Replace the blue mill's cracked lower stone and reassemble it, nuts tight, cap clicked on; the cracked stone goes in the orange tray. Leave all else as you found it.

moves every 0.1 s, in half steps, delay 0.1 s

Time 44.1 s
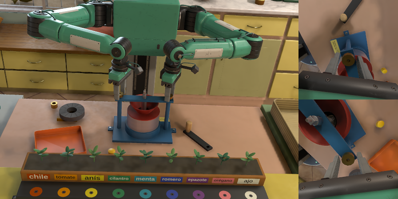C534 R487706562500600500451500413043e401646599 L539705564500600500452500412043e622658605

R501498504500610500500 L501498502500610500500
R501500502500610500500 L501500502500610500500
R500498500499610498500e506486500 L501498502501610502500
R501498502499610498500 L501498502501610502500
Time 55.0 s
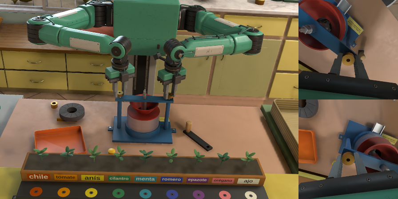C534 R487705563500600500578500562029e401653598 L539703564500600500578500563029e622653605

hold
R499498503500496500500 L501496502498496501500
hold
hold
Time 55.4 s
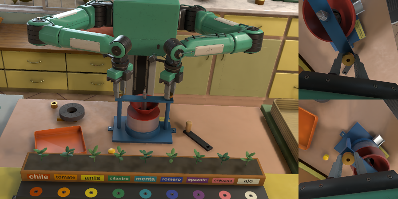C534 R487705563500600500557500582029e401654598 L539703564500600500556500583029e622651606

R496478501500504500500 L501482504500504500500
R490458501500510500500 L506464506500510500500
R464450505500516500500 L528456516500516500500
R437454507500522500500e458478528 L549460529500522500500
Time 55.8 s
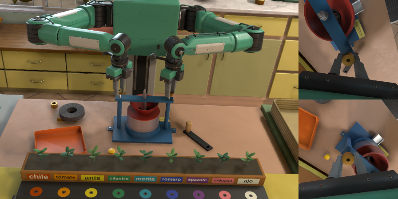C534 R487701562500600500560500580029e400652599 L539700564500600500559500581029e623650606

R413470504500528500500e441488539 L571478539500528500500
R396488503501530502500e430500549 L583500545502532499500
R390500503501530502500e429510554 L584526547502534499500
R390500503500530500500e432512557 L578542542500534500500
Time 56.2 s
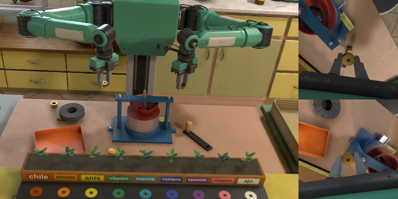C534 R469695563500600500574500567029e387649607 L554695572499600500574500567029e636649616

R390500505500530500500e435510560 L563562535499534498500
R390498505500530500500e441510560 L546580527502534499500
R390500503501530502500e446510561 L529592518502534499500
R390504503501530502500 L516596510500532500500
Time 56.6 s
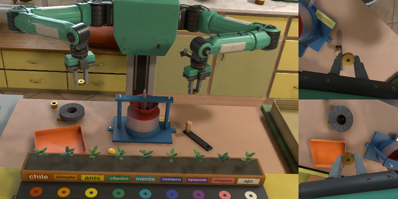C534 R445695563501600500588500548029e372652621 L568709579500600500589500546029e648657626

R394514504500532500500 L506598506500532500500
R399530505500532500500 L503598503498532501500
R411552505501530502500 L501596502498532501500e497538497
R430574503501530502500 L501590502500530500500e491534492
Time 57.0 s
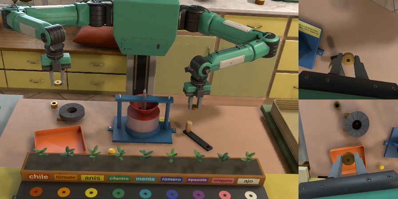C534 R424697563501600500596499529029e361656634 L570728580500600501597500525029e649667628

R453590502498530501500 L501570502500524500500e491526492
R471600501498530501500 L501548502500516500500
R486604502500530500500 L501530502
R498604501500530500500e502524493 L501520502
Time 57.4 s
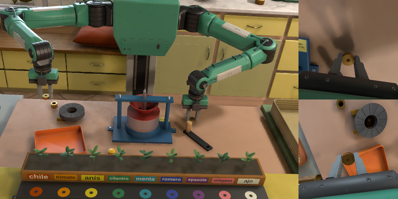C534 R410718563500600500600500504029e357662641 L570747580500600501600500504029e648673627

R503604501498530501500e507520487 L501508502
R503600501498528501500
R501580502500522500500
R501556502500516500500
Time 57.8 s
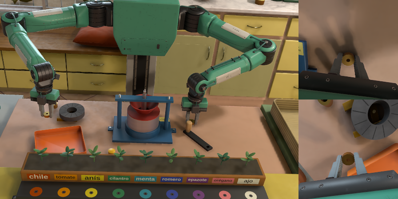C534 R409739563500600500599500484029e358667640 L570749580500600500600500504029e648674627

R503536501
R503522501
R501508502
R501504502
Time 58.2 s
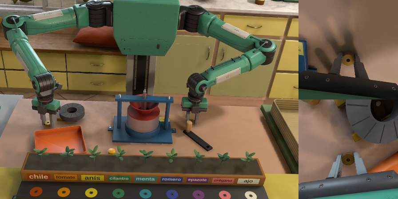C534 R409751563500600501597500474029e359670638 L570749580500600500600500504029e648674627

R501504502500500500500 L501502502500500500500
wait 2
R501502502
R501500502500500500521
hold
R501498502
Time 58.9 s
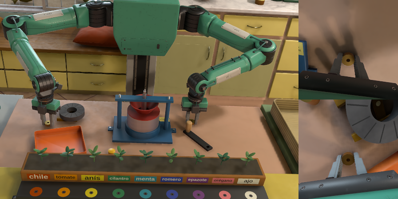C534 R409751563500600500597500474033e359670638 L570749580500600500600500503029e648674627

hold
R500492500
R501478502
R501458502500502500500
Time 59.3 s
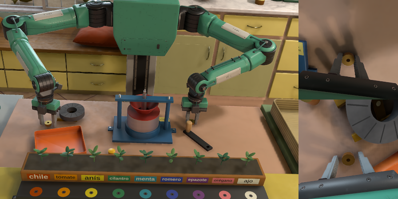C534 R409751563500600500597500474050e359670638 L570749580500600500600500503029e648674627

R503430501500510500500 L501502504
R503410501500518500500
R501398502500524500500
R501394504500526500500
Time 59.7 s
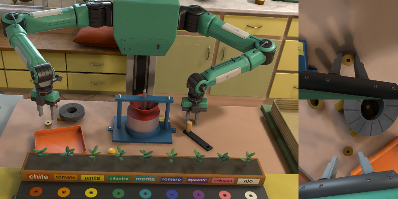C534 R409737563500600500595500467050e358667640 L570749580500600500600500503029e648674627

R503394503500526500500e502466499
R507396502500526500500
R520396502500526500500
R536402501500524500500
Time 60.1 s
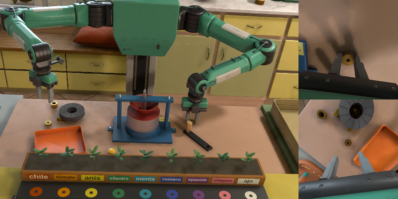C534 R409717563500600500587500451050e357660641 L570749580500600500600500503029e648674627

R557416501500524500500
R573430500502526499500
R589450501502526499500
R599470500500526500500e542474441
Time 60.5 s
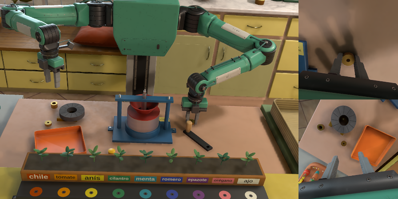C534 R419697563500600500577500436050e362655635 L570749580500600500600500503029e648674627

R605484501500526500500e546476439
R608494502500526500500e552482438
R606500502500526500500e556486438
R605498501499524498500e560486439
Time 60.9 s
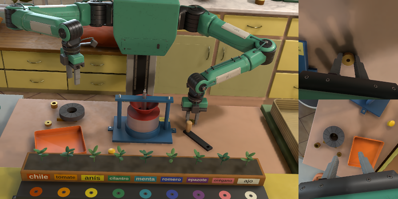C534 R440692563500600500562500422050e371650622 L570749580500600500600500503029e648674627

R605498501499524498500e565488440
R605498501499526498500e568486443
R605498501499526498500
R605498501499526498500
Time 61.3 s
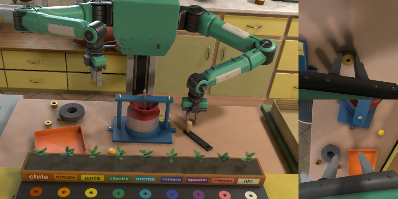C534 R466692564500600500544500410050e385646609 L570749580500600500600500503029e648674627

R605500501500526500500
R605498501500526500500
R606498502499526498500
R603498501499524498500e589488464
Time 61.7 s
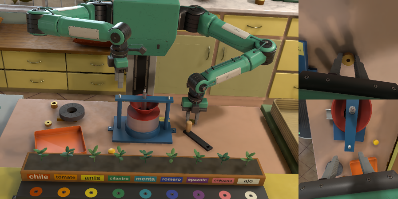C534 R486692563500600501528501404050e403644599 L570749580500600500600500503029e648674627

R595502502500522500500e585486471
R582506501500520500500
R553514502499514498500
R523520501497508499500
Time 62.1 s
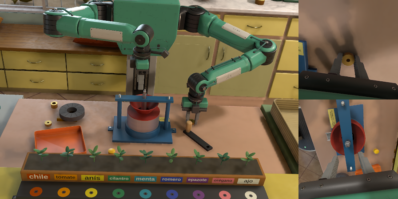C534 R508692564499600501510501400050e421641592 L570749580500600500600500503029e648674627

R504514501
hold
hold
hold
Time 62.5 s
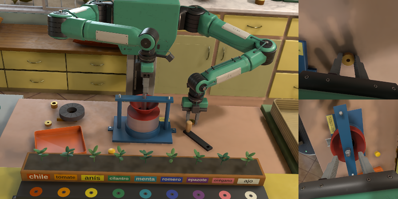C534 R513695564500600500504500400050e424642591 L570749580500600500600500503029e648674627

hold
hold
R496498501
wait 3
R499512503500502500500 L499500503
R499524503 L499500503500500500521
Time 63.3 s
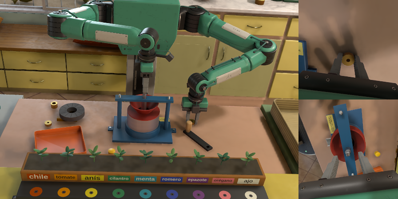C534 R513695564500600500505500400050e424642591 L570749580500600500600500503029e648674627

R498532501
R498534501
R499534503
R499534503
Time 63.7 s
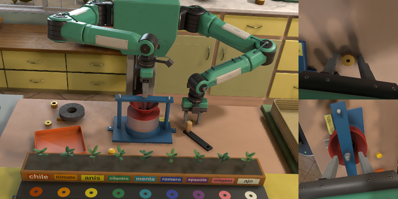C534 R513702563500600500504500400050e423646591 L570750580500600500600500503050e648674627

R499532503
R499524503
R499512503
R499504503
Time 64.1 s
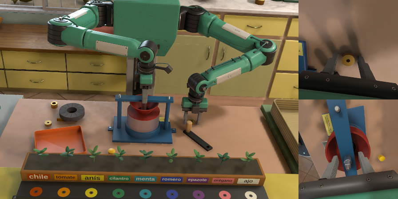C534 R513709564500600500504500400050e423649590 L570750580500600500600500503050e648674627

hold
R499500503500500500460
R499500503500500500460
R498498501500500500460
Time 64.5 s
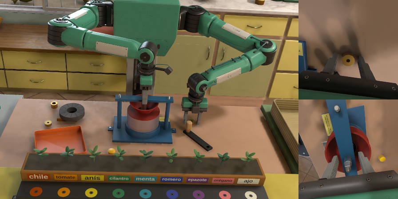C534 R513710564500600500504500400048e423650590 L570749580500600500600500503050e648674627

R498498501499500498490
R499496503499500498490 L499494503
R497482503500500500490 L498478501
R499466503 L498456501
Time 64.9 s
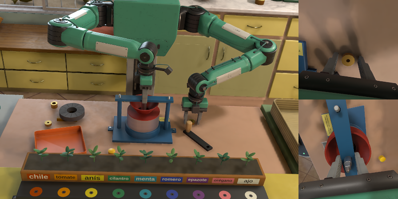C534 R513710564500600500504500400033e423650590 L570749580500600500600500503050e648674627

R499456503 L499430503
R497452503 L501408502
R497452503 L500396500e502454499
R497452503 L498394501e500452500
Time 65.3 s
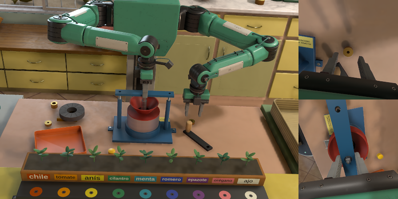C534 R513702564500600500504500400033e423646591 L570735580500600500600500503050e649669628

R489448512 L496394501e497454499
R478448524 L492394500
R456462547 L480396496
R438476568e431486526 L463400491
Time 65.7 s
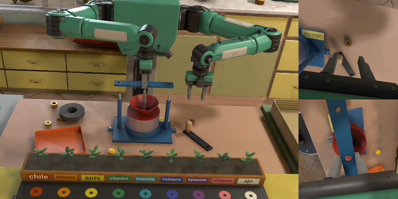C534 R512693565500600500504500400033e421641592 L570715580500600500600500503050e649658628

R426492578e420492532 L443416484
R425498580e420502533 L424432480
R425508580e422508537 L411454476
R428520579e424512539 L403472472
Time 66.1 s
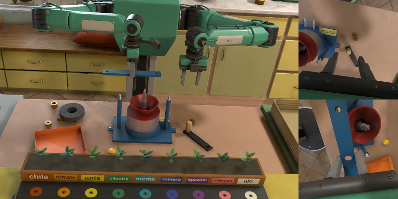C534 R497689581500600500504500400033e405639599 L558694577500600500600500503050e640649620

R435540573e434522536 L399486471
R443560564e439534532 L399494471
R457580549e454548521 L399500471
R471592534e472550511 L401500472
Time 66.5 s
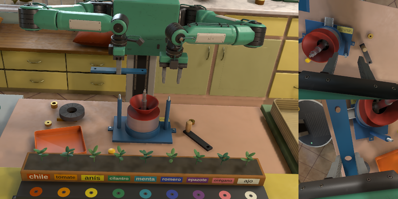C534 R484695595500600500504500400033e389643607 L539690571500600501600500503050e621646606

R485602519500500500500e484556501 L408504474
R494604508e496556495 L419508477
R499604504e506556492 L448514487498500501500
R503602503e505558490 L477520495
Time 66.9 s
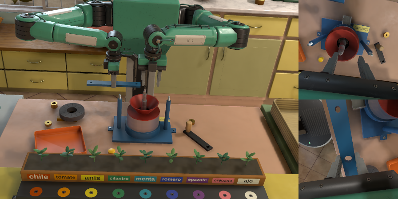C534 R478720601500600500504500400033e385655608 L516691564500600501600500503050e602645598

R504600501e507556489 L496512499
R503596501
R501578502
R501550502
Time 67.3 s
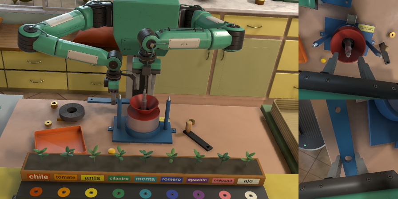C534 R478740601500600500504500400033e387667606 L513694563500600500600500503050e599647597

R501534504
R501520502
R503508501
R502506499
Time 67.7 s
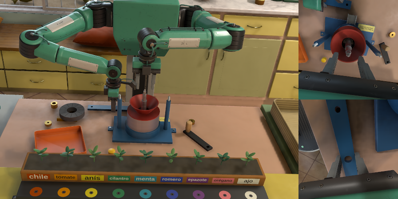C534 R478751601500600500504500400033e388672606 L513694563500600500600500503050e599646597

hold
hold
L501516502500500500490
L501534502
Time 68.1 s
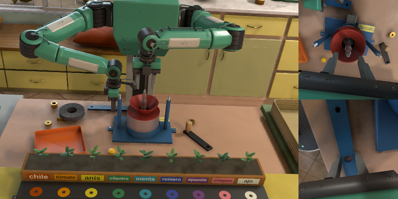C534 R478751601500600501504501400033e388672606 L513694563500600500600500503050e599646597

L501546502
L501548502
L501552502
L501550502e501520497
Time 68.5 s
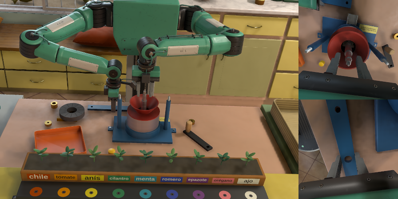C534 R478751601500600501504501400033e388672606 L513704563500600500600500503040e600651596

L503542501
L503532501
L501520502
L501508502
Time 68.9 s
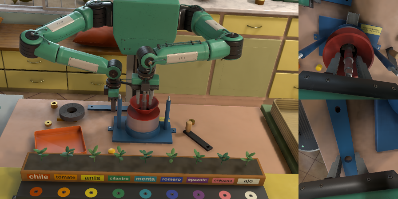C534 R478751601500600501504501400033e388672606 L513713563500600500600500503040e600656595

hold
hold
L503498501500500500460
hold
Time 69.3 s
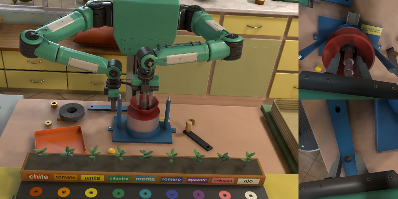C534 R478751601500600501504501400033e388672606 L513714563500600500600500503036e600656595

hold
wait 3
R502502499
R502500499497500499517
hold
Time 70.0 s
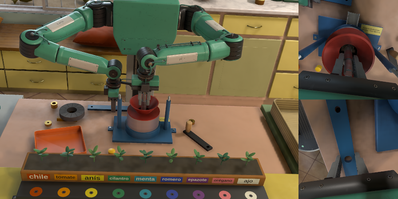C534 R478751601500600501504501400033e388672606 L513714563500600500600500503022e600656595

hold
R501500504500500500500 L501498502
R501496504 L501496502
R501480504 L501486502
R501456504500498500500 L501476502
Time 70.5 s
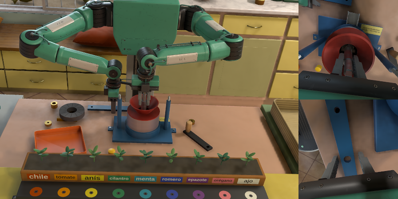C534 R478751601500600500504500400050e388672606 L513714563500600500600500503022e600656595

R501434504500484500500 L501466502
R501422504498470501500e494450502 L501462502e498490501
R501416502498464501500 L501456502e501484502
R501414502500462500466 L501450502e499476503
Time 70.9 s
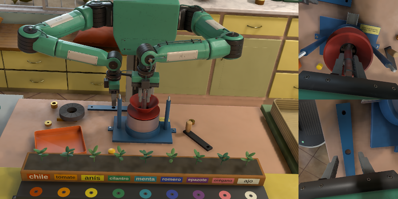C534 R478738601500600500516500401050e386665606 L513709563500600501600499503022e600654595

R501416502500462500500 L501434502e499468504
R503416501501462502500 L501422502e493462504
R508416498501462502500 L503410501e494456506
R513420489500464500500 L509408503e500462508
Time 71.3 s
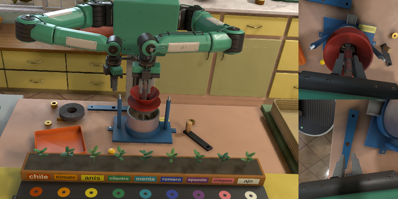C534 R478720601500600500543500410016e385654608 L513697563500600501600500503022e599647596

R521424481500464500500 L525422505e514466512
R531430471501462502500 L544446507
R542442461501462502500 L570470509
R548454453500464500500 L592486511
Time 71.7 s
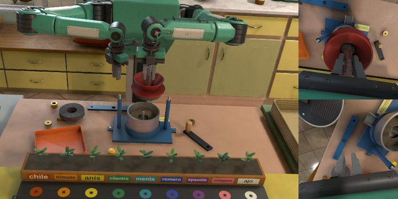C534 R481705597500600500564500423016e390646606 L516682563500600501600500503022e603640599

R553468448500464500500 L603492514
R554480445498462501500 L605492515e587508542
R555490443498462501500 L605492515e584506547
R555496441500462500500 L603492514e580514548
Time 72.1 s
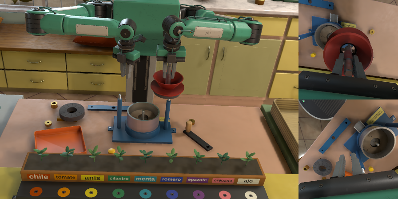C534 R493696585500600501585500447016e401644600 L539680566500600500600500503022e621642607

R555500441500462500500 L603494514e574514550
R553508443497464499500 L601494514e569510554
R549524449497464499500 L590492514
R543542455498462501500 L575492512
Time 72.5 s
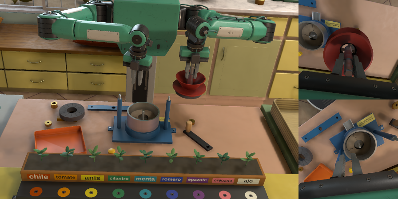C534 R504696573500600501595501470016e415645593 L559681568500600500600500503022e638644619

R528560470500462500500 L553492508
R514572483499466498500 L533492504
R502572493497480499500 L511492503
R498566501497492499500
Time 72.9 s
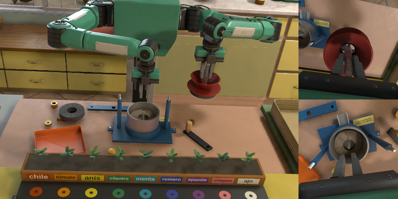C534 R513707564499600501600501498016e423653590 L574681570500600500600500503022e646647626

R497554503
R497542503500500500500
R499522503
R499506503
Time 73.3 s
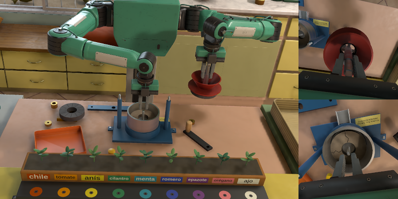C534 R513722564500600500600500505016e423660589 L575681570500600500600500503022e646647627

hold
hold
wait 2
L495492504
hold
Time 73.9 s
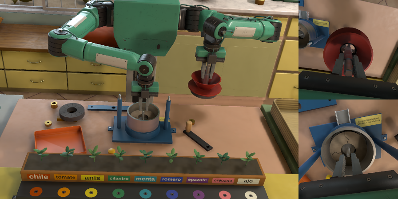C534 R513723564500600500600500504016e423661589 L575681570500600500600500503022e646647627

L495490504
hold
hold
R499508503
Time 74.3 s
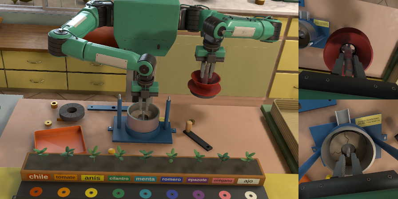C534 R513723564500600500600500504016e423660589 L575680570500600500600500503022e646647626

R499520504
R499528504
R499532503
R498532501
